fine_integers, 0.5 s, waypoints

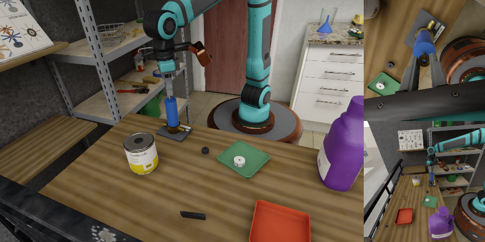R 604 -297 189, 0 0 -100, -86 -51 0, 18. Camera 1254 -1 542, -76 -31 -57, -31 95 -9
60423,-29723,18861,-27329,15487,44,1849

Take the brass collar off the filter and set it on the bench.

63437,-22148,18012,-27332,15488,50,1270
